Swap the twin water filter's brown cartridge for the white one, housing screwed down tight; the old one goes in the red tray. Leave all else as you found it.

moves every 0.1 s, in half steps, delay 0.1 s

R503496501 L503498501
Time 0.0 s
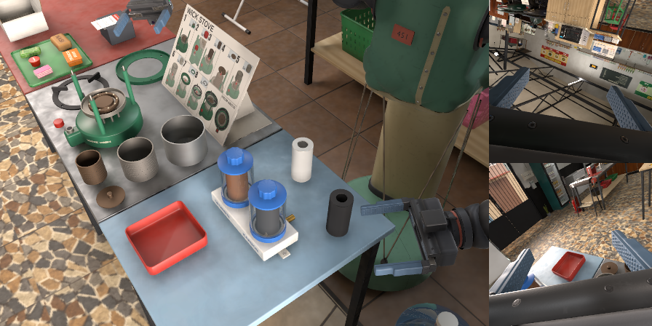C546 R424653514476514404405517526110e495603672 L546670362401514499501504400110e672755410

B497497505
B489489517
B480479533
B471469547
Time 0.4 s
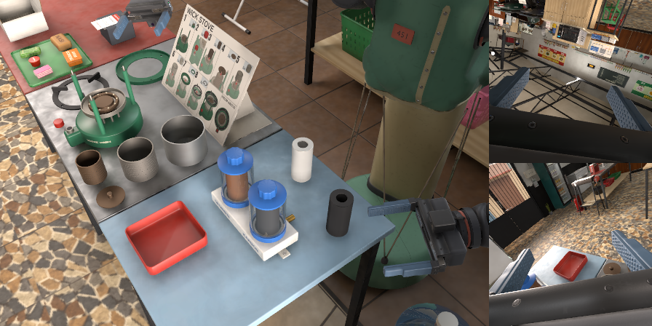C546 R425653510479515403404517523110e492603672 L552671362401514496505504400110e674755413

R504496509 B464461559
L502494506 B460456567
B458454570
B460457566
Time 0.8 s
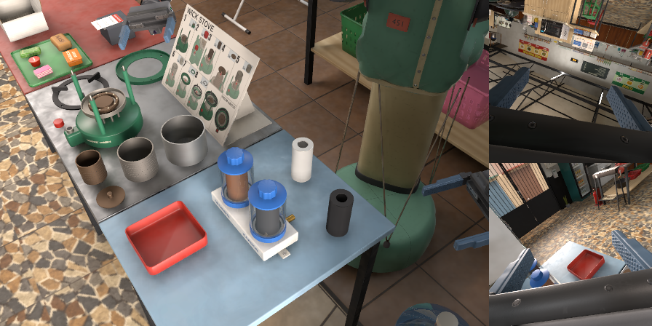C546 R432652498496514401402517506110e472602668 L583670374403514479522503402110e694755441

B464461561
B470469549
B479479533
B489489517
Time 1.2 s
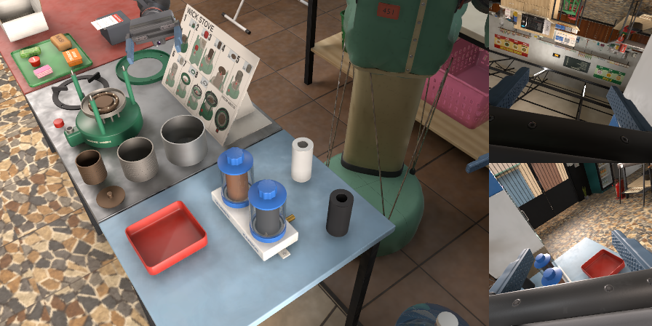C546 R440653485512514402402517490110e451603658 L609670387408514464537504407110e708755474

hold
hold
hold
hold
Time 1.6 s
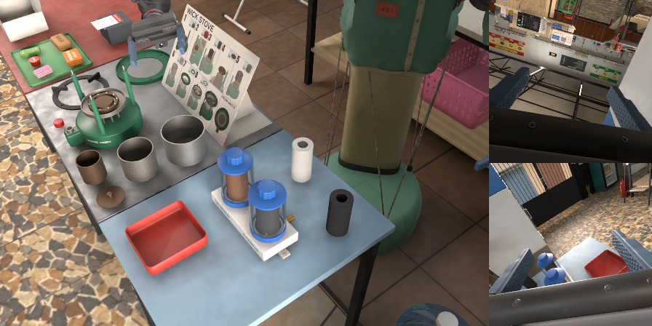C546 R442653483514514402402517489110e448604657 L612671388409514462539504408110e711755481

hold
hold
hold
hold
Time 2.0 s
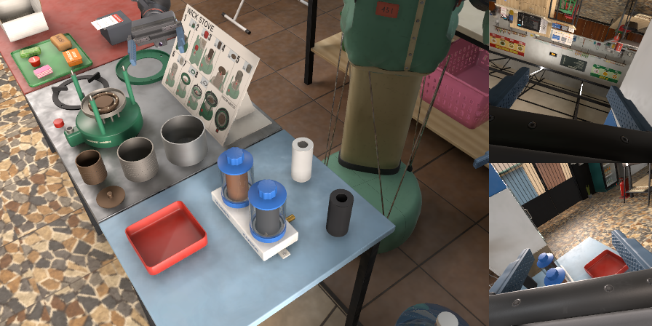C546 R441652484514514402402517489110e448603657 L612670389409514462539504408110e711755480

hold
hold
L480500513493502490500
L455502523488504479500
